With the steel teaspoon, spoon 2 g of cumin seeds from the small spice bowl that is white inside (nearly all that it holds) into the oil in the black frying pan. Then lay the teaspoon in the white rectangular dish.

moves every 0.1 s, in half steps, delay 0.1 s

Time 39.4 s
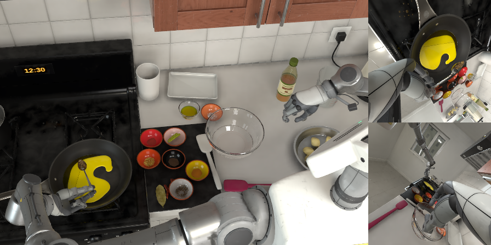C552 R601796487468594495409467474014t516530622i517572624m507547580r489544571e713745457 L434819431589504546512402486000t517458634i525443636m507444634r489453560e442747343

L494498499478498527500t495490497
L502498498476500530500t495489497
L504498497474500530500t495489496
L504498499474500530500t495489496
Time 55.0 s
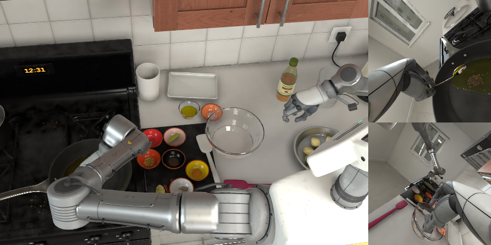C552 R602796487467594495409467474014t516530622i517572624m507547580r489544571e713744457 L437824436499596473583516553000t517458634i526444635m507444634r489453560e441746383

Lt496489496
Lt496489496
Lt496489496
Lt496489496
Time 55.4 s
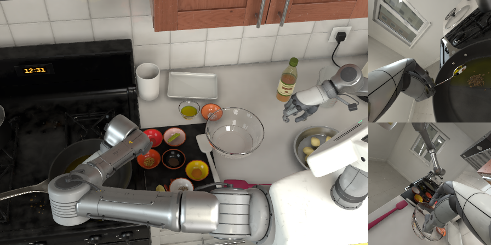C552 R601796487467594495409467474014t516530622i517572624m507547580r489544571e713745457 L437824436499596472583516553000t517458634i526444635m507444634r489453560e441746383

Lt496489496
L513494494499502496500t496489496
L531490490503504490500t496489496e496476501
L550486485504506483500t496489496e494454501
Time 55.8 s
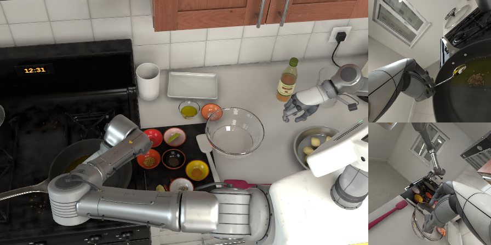C552 R601796487467594495409467475014t516530622i517572624m507547580r489544571e713745457 L439823436501596472584514552000t517458634i526444635m507444634r489453560e440744383

L568482480505508477500t496489496i498506498e494446497
L578480479506508471500t496489496
L580482479506508469500t496489497
L578484479504508469500t496489496
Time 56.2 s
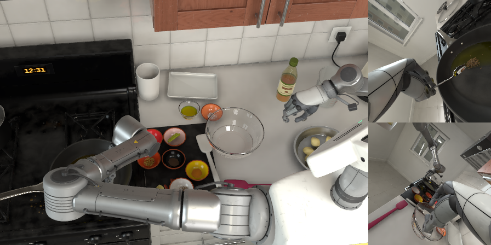C552 R602797487467594495409467474014t516530622i517572624m507547580r489544571e713745457 L453821432515596476588498548000t517458634i525444636m507444634r489453560e439735380

L578486479506510469500t496489496
L578492479506510469500t496489496
L578502479506510469500t496489496i499507497
L576512479504508469500t496489496
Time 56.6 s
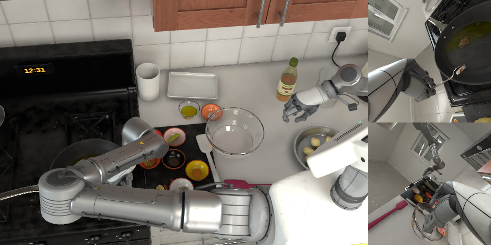C552 R601796487467594495409467474014t516530622i517572624m507547580r489544571e713745457 L469819428532592478589479541000t517458634i525444636m507444634r489453560e439732377

L574520480504508471500t496489496
L574528480506508471500t496489496i498506498
L574530482506508471500t496489496
L572530480506508471500t496489496
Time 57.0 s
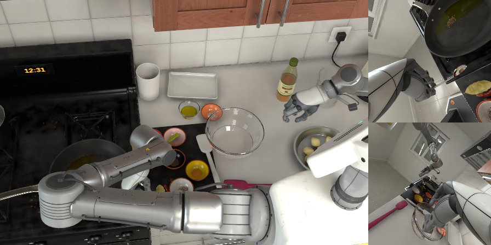C552 R602796487467594495409467474014t516530622i517572624m507547580r489544571e713745457 L485823425549585478585460535000t517458634i526444636m507444634r489453560e439735375

L572530480506510473500t496489496
L564528483505508475500t496489496
L555524486503506479500t496489496
L535514491502504488500t496489496i498507497
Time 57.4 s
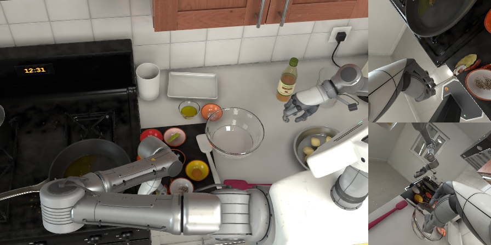C552 R602796487467594495409467474014t516530622i517572624m507547580r489544571e713745457 L499829421562575477578444528000t517458634i526444636m507444634r489453560e439741375

Lt496489496
L504500497502500498500t496489496
Lt496489496
Lt496489496
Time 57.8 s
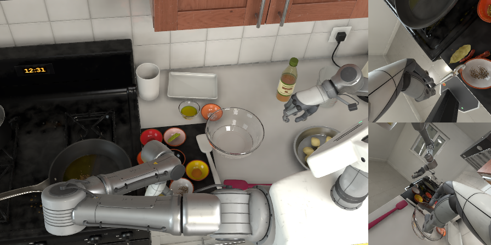C552 R602796487467594495409467474014t516530622i517572624m507547580r489544571e713745457 L502831421565573477576441526000t517458634i525444635m507444634r489453560e439741374

Lt496489496
Lt496489496
Lt496489496
Lt496489496
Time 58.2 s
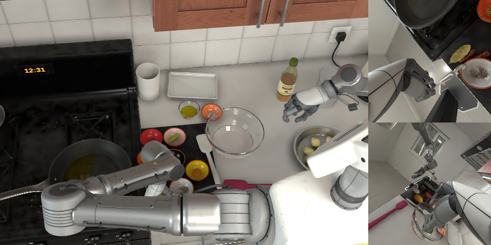C552 R602796487467594495409467474014t516530622i517572624m507547580r489544571e713745457 L502831421565573477576440526000t517458634i525444635m507444634r489453560e439741374

L502498502495504505500t496489496
L505498509485510510500t496489496
L510498517476514513500t496489496
L513496522470518516500t496489496
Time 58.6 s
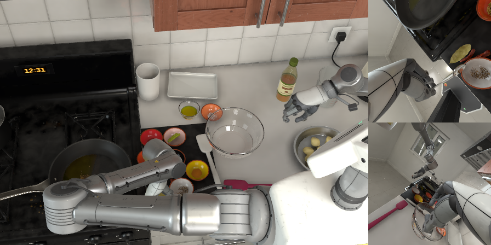C552 R602796486467594495409467474014t516530622i517572624m507547580r489544571e713745457 L502831422561574470579446527000t517458634i525444635m507444634r489453560e441747382

L513496524468520517500t496489496
L516498526468522517500t496489497e537530606
L515502520472518516500t496489497e538514602
L512506516480514513500t496489496i499506498e533508580
